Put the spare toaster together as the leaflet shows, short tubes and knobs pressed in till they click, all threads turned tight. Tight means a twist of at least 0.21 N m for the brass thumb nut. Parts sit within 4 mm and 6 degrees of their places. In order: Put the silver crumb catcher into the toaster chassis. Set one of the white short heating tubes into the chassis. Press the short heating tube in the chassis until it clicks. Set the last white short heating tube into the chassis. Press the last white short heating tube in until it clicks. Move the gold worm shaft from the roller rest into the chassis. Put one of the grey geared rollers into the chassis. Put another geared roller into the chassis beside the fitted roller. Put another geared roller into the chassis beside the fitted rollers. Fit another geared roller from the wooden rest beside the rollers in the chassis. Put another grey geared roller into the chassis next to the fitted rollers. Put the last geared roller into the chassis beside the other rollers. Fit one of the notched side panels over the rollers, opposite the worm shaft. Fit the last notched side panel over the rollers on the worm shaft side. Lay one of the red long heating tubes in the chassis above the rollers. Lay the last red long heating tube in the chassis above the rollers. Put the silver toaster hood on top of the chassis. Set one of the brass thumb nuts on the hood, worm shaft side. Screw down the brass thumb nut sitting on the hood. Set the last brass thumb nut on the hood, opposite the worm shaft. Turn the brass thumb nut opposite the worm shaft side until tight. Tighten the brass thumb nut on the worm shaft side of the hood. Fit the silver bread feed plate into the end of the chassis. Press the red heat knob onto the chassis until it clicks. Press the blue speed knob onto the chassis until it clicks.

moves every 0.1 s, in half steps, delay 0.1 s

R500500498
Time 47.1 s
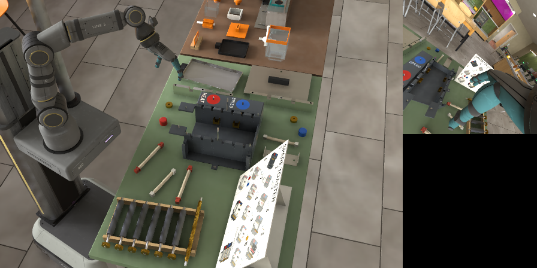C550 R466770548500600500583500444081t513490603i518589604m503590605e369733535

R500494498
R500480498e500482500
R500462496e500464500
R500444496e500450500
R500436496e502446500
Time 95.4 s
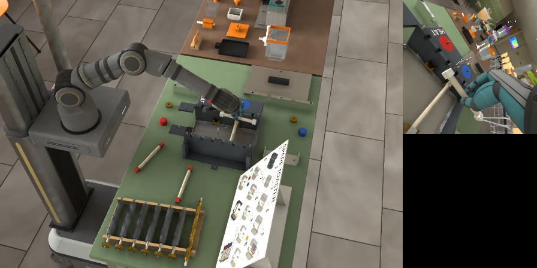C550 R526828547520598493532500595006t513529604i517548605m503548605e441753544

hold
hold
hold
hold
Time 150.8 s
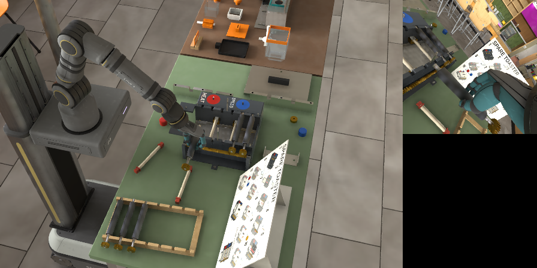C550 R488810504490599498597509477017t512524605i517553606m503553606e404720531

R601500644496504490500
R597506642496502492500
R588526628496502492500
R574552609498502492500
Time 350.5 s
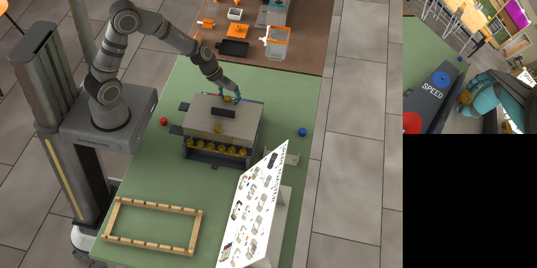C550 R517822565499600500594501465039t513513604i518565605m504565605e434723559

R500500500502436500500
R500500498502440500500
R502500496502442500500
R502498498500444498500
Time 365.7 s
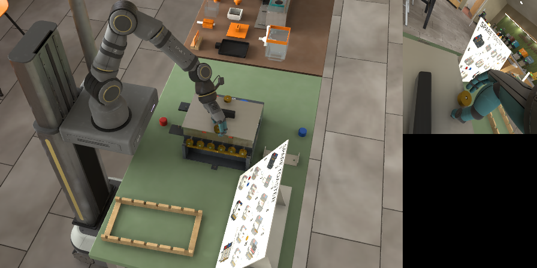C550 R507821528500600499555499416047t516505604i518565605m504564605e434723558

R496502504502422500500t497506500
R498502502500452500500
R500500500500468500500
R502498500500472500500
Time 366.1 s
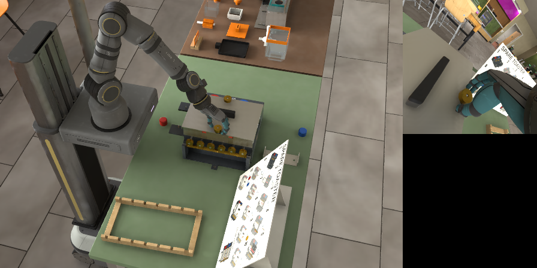C550 R507822528500600500586499449039t513513605i518565605m504564605e429719552

R500500498500474500500
R500500498500474500500
R500502498502474500500
R500500498502474500500
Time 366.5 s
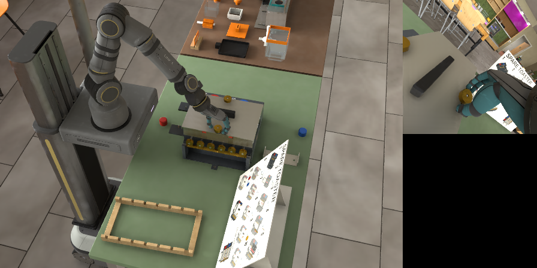C550 R506822528500600499593499463038t513513605i518565605m504564605e428719550

R500502498502474500500e497498456
R500498498500474500500e493498452
R502496498500482500500
R502496498
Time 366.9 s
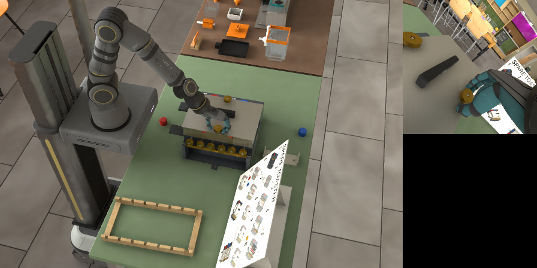C550 R506822528500600500598500478038t513513605i518565605m504564605e427718542

hold
hold
hold
hold
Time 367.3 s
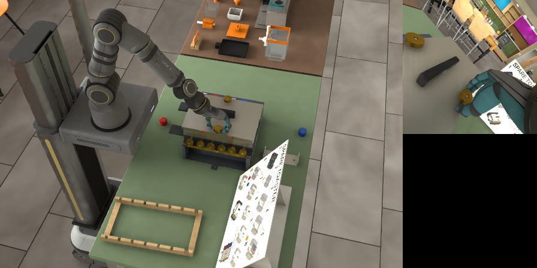C550 R507822529501600500598499480038t513513605i518565605m504564605e427718541

R502500498
Rt500503500i500498500m500497500
Rt500505500i500495500m500495500
Rm500495500
Rt500505500i500496500m500495500
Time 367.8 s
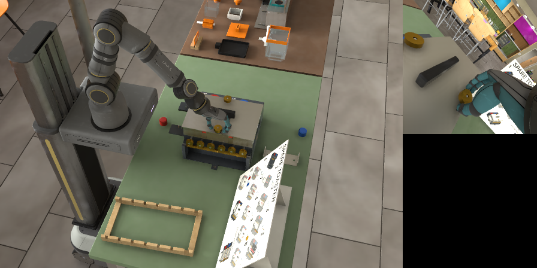C550 R507822528501600500598499479034t513516605i518563605m504562605e427719541

Rt500505500i500496500m500495500
Rt500505500i500496500m500495500
Rt500500499i500496500m500495500
Rt500508498i500496499m500497499
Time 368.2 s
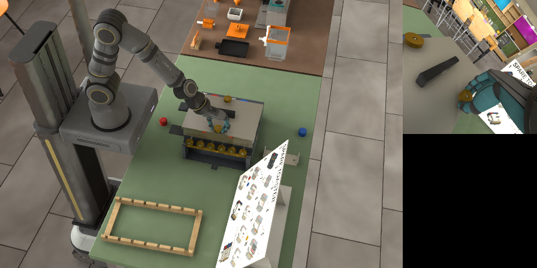C550 R507822528501600500598499479025t513520605i518558605m504556606e427719541

Rt502524492i500487496m500493497
Rt504537484i499478491m500489494
Rt505539481i499476490m500487494
R502500498500510500500i499476490m500485494
R502500496500522500500m501485494e504500522
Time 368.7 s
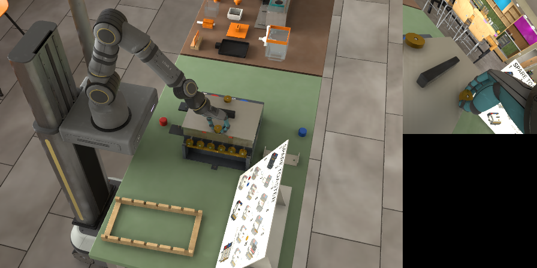C550 R507822529501600500598499479021t513523604i516556605m503556605e427719541

R500498494500534500500i501475490
R500498494500538500500t507538480
R500498496500534500500
R500500496500530500500t507538480i496479490
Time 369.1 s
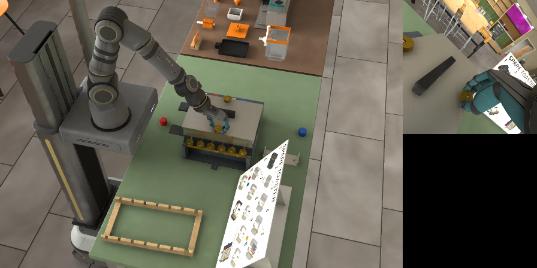C550 R507822529500600500592500461019t511523604i523553605m504556606e427719544

R500500498500526500500
R502500498500524500500
R500500496500524500500
R500498496500528500500t512538480m501484492
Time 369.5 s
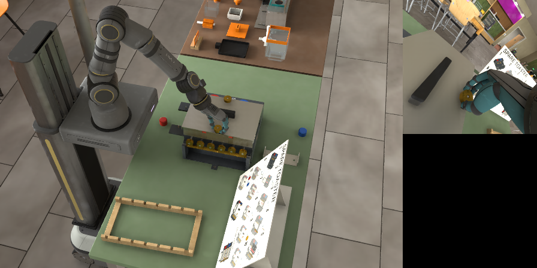C550 R507822529500600500587500450019t507523604i521553605m503556606e428719545

R500498494500542500500
R500498494500556500500e520508522
R498498494500568500500t515538480i496479490m500483492
R498498494500570500500
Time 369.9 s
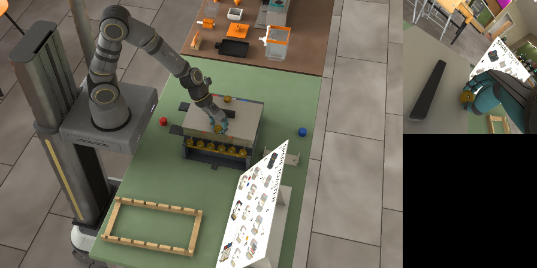C550 R507822529501600500573500432018t504524603i521552604m504557605e430719547

R496498492500558500500t520537480m500481492
R496498496500488500500t523538479i498481491
hold
R494498496t525539479i499482492
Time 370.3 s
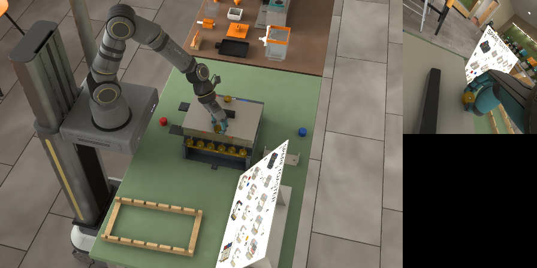C550 R508822530501600500561499421019t501523603i517551604m504558606e433721550

hold
hold
R496500496500502500500t503536480i501477489m499480492
Rt494508497m499485494
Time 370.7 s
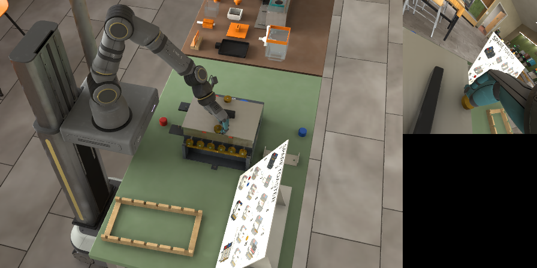C550 R509822529502600500567499426000t525555589i515547603m505552604e432720549

R488496504500500500500t493500503i501482491m500486494
Rt493502501i500482491m501484493
Rt493503499i500482491m501483493
Rt494504499
Rt493497503i499490495m502488495
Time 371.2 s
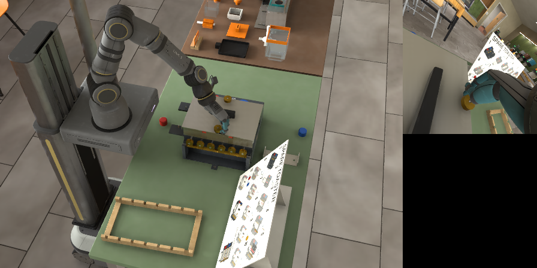C550 R510822529502600501567499426000t525555591i517543602m502552605e432720549

Rt492478511i500506501m501500498
Rt489461513i500519502m500510499
Rt490460512i501522503m501513500
Ri501521501m501510499
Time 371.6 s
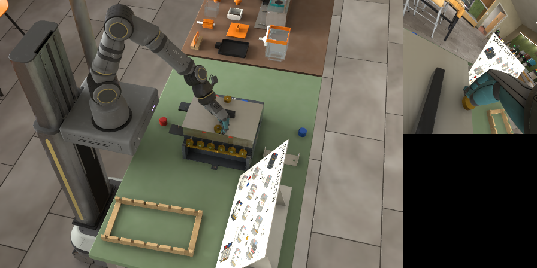C550 R509822530502600501567499426011t520533602i515554604m503559605e431720549

Rt494484501i502510501
Rt498495499i502502500m500501499
Rt499499499i501497500m500499500
hold
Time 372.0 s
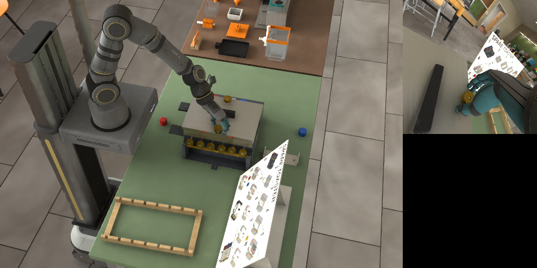C550 R508822530502600500567499426043t513512605i517568605m504566605e431720549

Rt500502500i501498501
R498488498
R496474496t500502500m500499500
R496454496500500502500t500505500i500495500m500496501
R498438496i500494500
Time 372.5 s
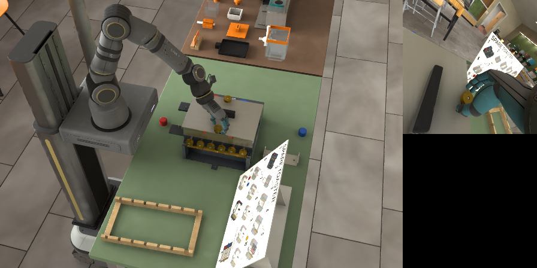C550 R508820530502600500567499426038t513514605i518565606m504565605e430720548

R500436498t500505500i500494500m500495500
R500446498t500504500i500494500m500494500
R500464498t500504500
Rt500507498i499494498m500497499
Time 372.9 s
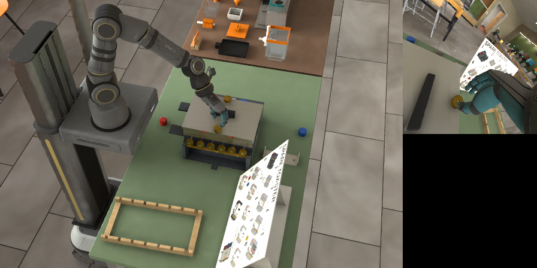C550 R507811529501600500567500426027t513519605i518558606m504559605e424718546

Rt500501500i500499500m500499500
Rt500501500i500501500
hold
hold
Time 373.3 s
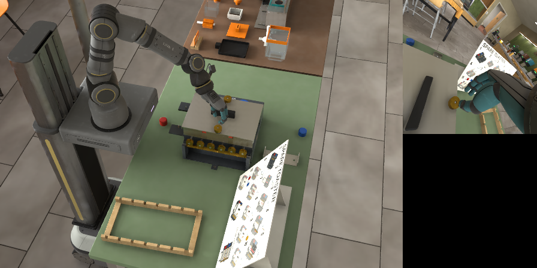C550 R507808529501600500567500426021t513523604i518556605m504556605e422717545

B502502500
B509511500
B518523500
B526533500
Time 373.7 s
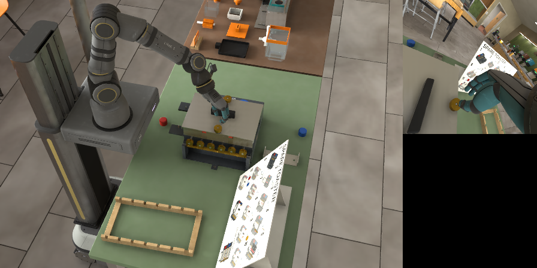C550 R510808531501600501567500426021t513523604i518556605m504556606e424717547

B530537500
B529535500
R500498498 B522526500
B511514500
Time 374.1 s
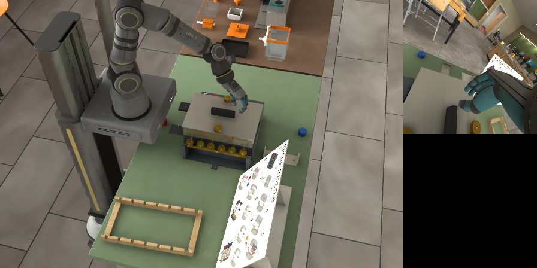C550 R527809543501600500567500426021t513523604i518556605m504556606e440717558

hold
hold
hold
hold
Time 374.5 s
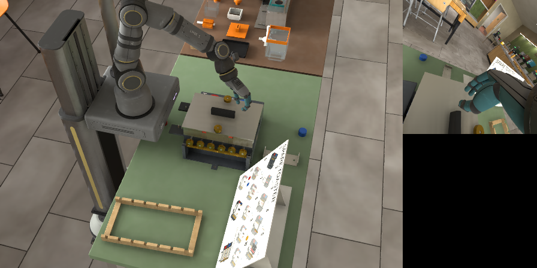C550 R528808544501600500567500426021t513523604i518556605m504556606e443717560

hold
hold
R518508492500496500500
R540518487500492500500
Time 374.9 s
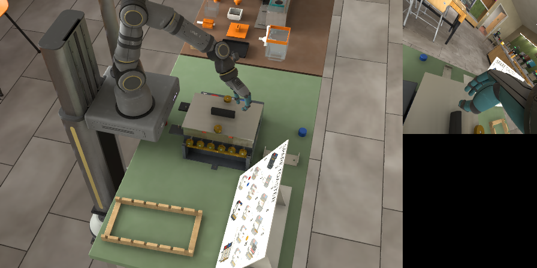C550 R528808544501600500567500426021t513523604i518556605m504556606e443717560

R572536475502486502500
R601550468502482502500
R623562458502476502500
R635572454502472500500
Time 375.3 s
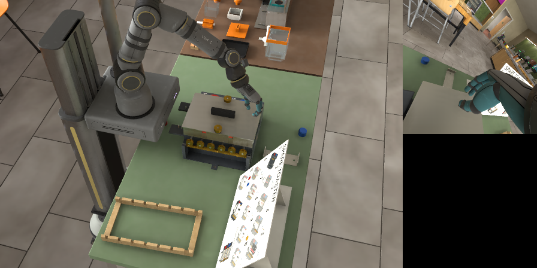C550 R540814541499600501573501431021t513523604i518556605m504556606e453720562

R637580450502468500500
R635588448502466500500
R629596448502464502500
R621604448502460502500
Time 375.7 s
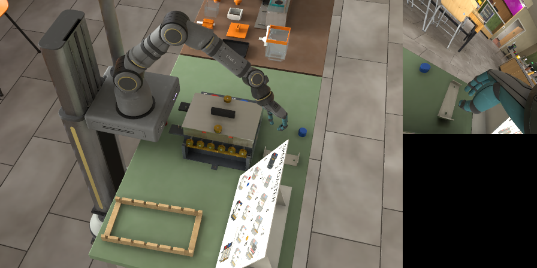C550 R562827533497600501584503445021t513523604i518556605m504556606e474733557

R605608450502458502500
R587604454502460500500
R561586461502468500500
R541564471502476498500
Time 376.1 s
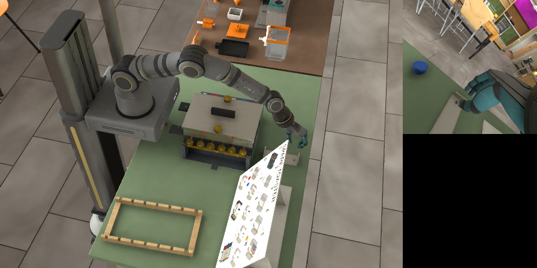C550 R579845526494600501594506466021t513523604i518556605m504556606e487755542

R520538480500484498500
R510518490500492498500
hold
hold
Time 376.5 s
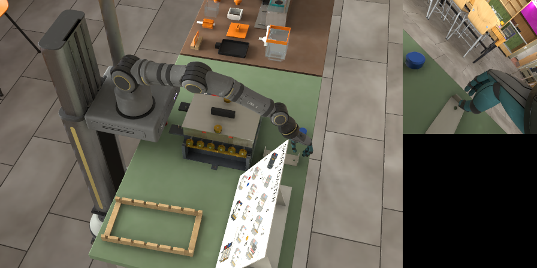C550 R583851523495600501596506474021t513523604i518556605m504556606e490767536

hold
hold
R498514500
R498530500500498500500
R498542500
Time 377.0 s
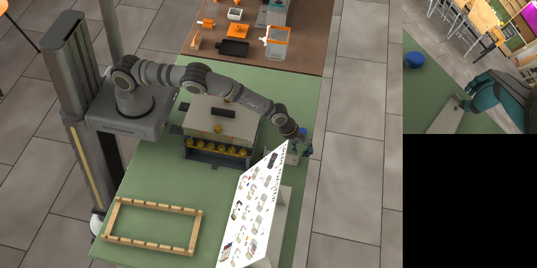C550 R583852523495600501596505474021t513523604i518556605m504556606e490768536

R498542500
R498528500
R498514498
hold
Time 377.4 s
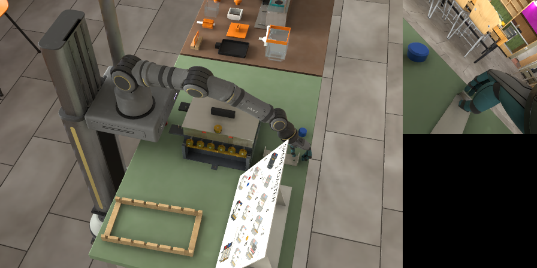C550 R583858523495600501597505475021t513523604i518556605m504556606e491772536

Rt500502500i500497500m500497500
R500500500t500504500i500495500m500494500
Rt500504500i500495500
Rt500504500i500495500m500494500
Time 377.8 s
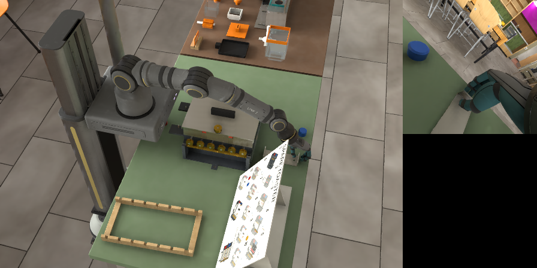C550 R582859523495600501597505475013t513526604i518552605m504552606e491773536

Rt500504500i500495500m500494500
Rt500504500i500495500m500494500
Rt499504500i500494500m500494499
Rt499504500i500494500m500495499
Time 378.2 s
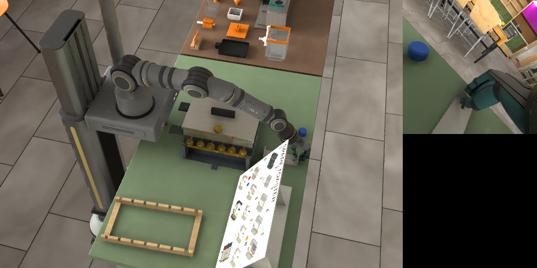C550 R583859523495600501597505475004t513530604i518547606m504546606e491773536

Rt500504500
Rt500503499i500497499m500498499
Rt501510496i499494497m500497498
Rt502516493i499490495m500495497
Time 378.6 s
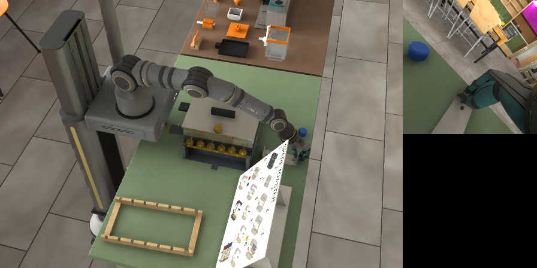C550 R583859523495600501597505475000t513531605i518544606m503544606e491773536

Rt502517493i499490495m500494497
Rt502517493i499489495m501493497
hold
hold
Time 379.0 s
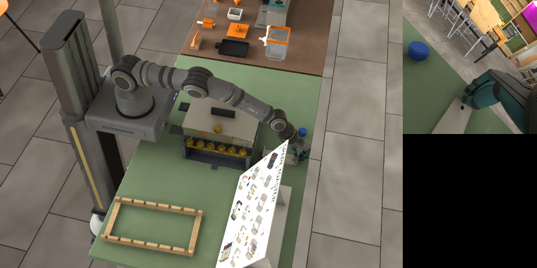C550 R583859523495600501597505475000t513532604i519543605m503543605e491773536

hold
R498498498
hold
hold
hold
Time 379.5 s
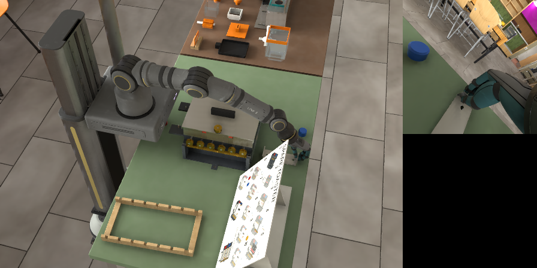C550 R582859523495600501597505475000t513532604i519543605m504543605e491772536

R498484500
R500468500
R500452500
R500440500
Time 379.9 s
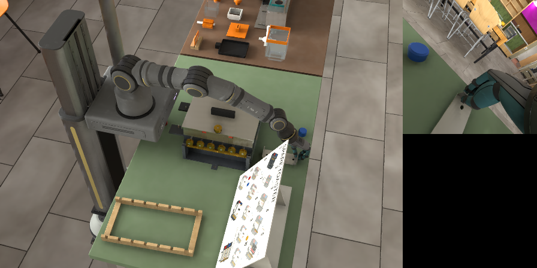C550 R582857523495600501597505475000t513532604i519543605m504543605e491771536

R498436500
R498436498
R498442498
R500452498
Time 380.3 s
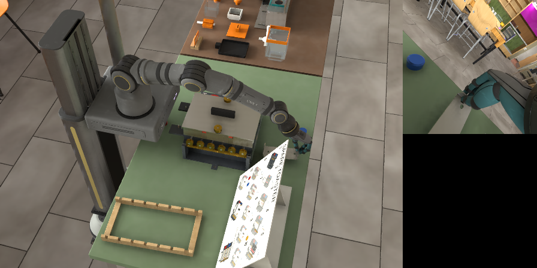C550 R582846523495600501597505475000t513532604i519542605m504543605e488763536

R500468500
hold
hold
hold
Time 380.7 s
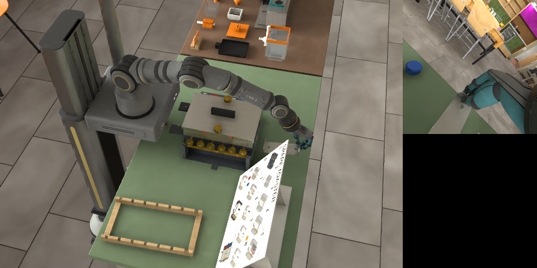C550 R582841523495600501597505475000t513532604i519542605m504543605e488761536

Rt502517493i498491496
hold
R498490500
R498476500
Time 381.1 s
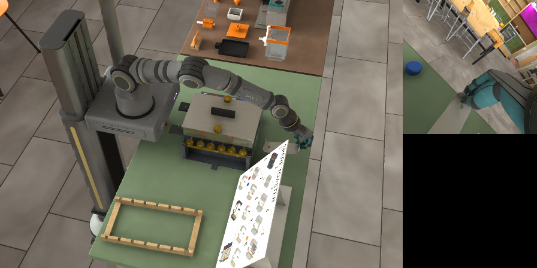C550 R582841523495600501597505475000t513532604i519543605m504543605e488761536

R498454498
R500432498
R500408498e480462494
R500392500
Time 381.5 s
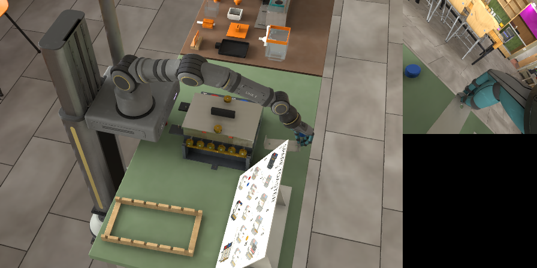C550 R582835523495600501597505475000t513532604i518543605m504543605e486758536

R498380500
R498374500
R498378500
R500390498
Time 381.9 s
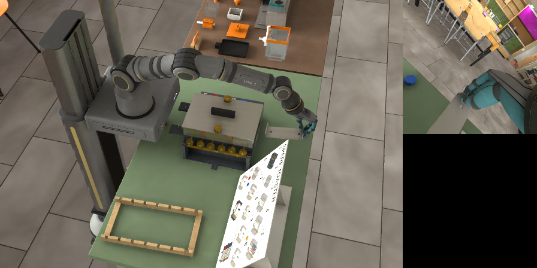C550 R582817523495600501597505475000t513532604i518543605m504543605e483751535

R500410500
R500432500
R498454500
R498474500
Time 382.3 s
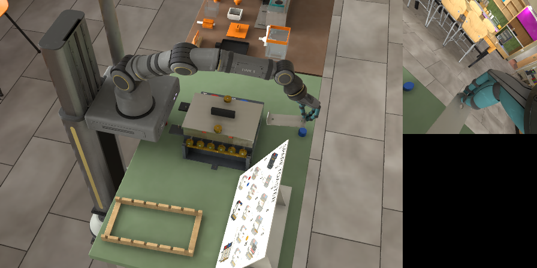C550 R582801523495600501597505475000t513532604i518543605m504543605e481747537

hold
hold
hold
hold
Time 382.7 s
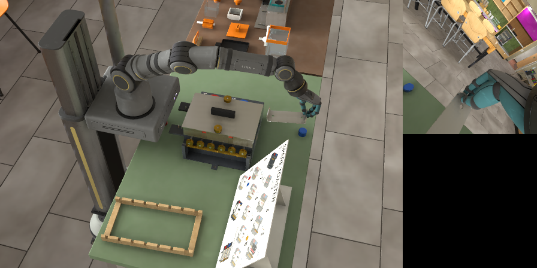C550 R582798523495600501597505475000t513532604i518543605m504543605e481747537

Rt503518492i498491496m500493496 B497501500
B487502500
B473505500
B460507500
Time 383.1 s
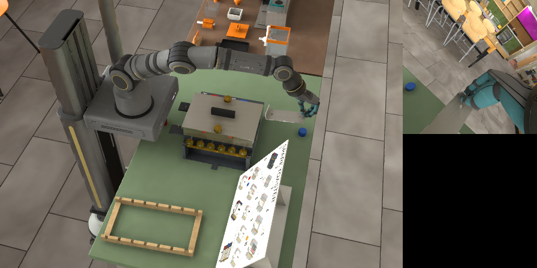C550 R580799524494600501597506475000t514532604i517543605m504542605e479747538

B450510500
B443511500
B440511500
B442510500
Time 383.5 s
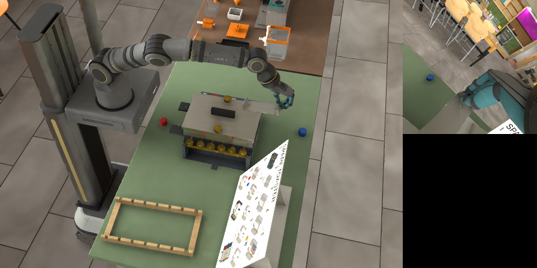C550 R559798535495600501597505475000t514532604i517543605m504542605e460746547

Rt501518493m500495497 B448510500
B456509500
B467506500
B481503500
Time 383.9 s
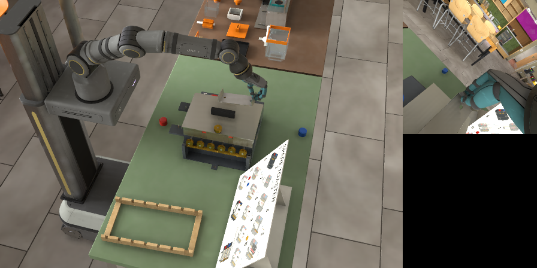C550 R537798545495600501597505475000t514532604i517543605m504542605e436747559

hold
hold
hold
hold
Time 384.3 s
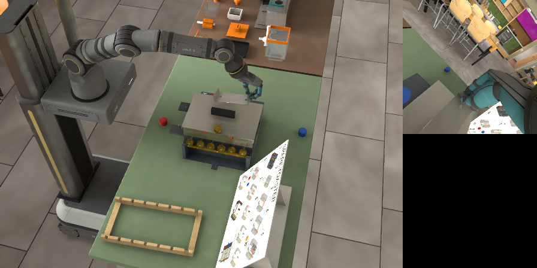C550 R537798545495600501597505475000t514532604i517543605m504542605e435747559

hold
hold
hold
R486498506500490502500t500518492i500491496
R472498511502480504500
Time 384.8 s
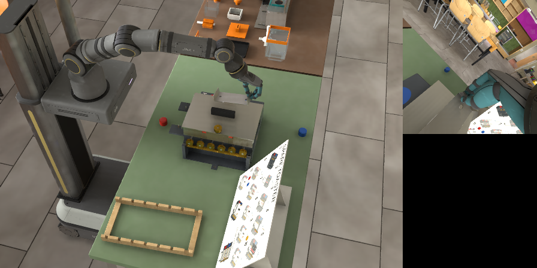C550 R536798546495600501597505475000t514532604i517543605m504542605e435747559

R450498521502464506500
R429498531502450508500
R411498540502436510500
R399498546502428512500
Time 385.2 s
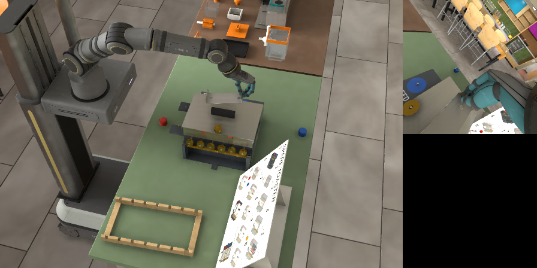C550 R528798549491600500600509495000t513532604i517543605m504542605e429741556

R395498550502422512500
R391498550500420512500
R389498552498420512500
R389498552496420512500
